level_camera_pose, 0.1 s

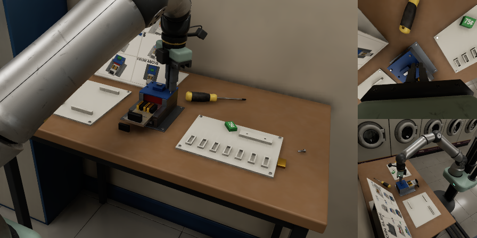R 9 422 873, 0 100 0, 58 0 -81, 8. Camera 513, 4 52 85, 100 -7 0
R502605468500600500558500419008

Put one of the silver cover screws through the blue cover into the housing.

R502606468500600500558500419000
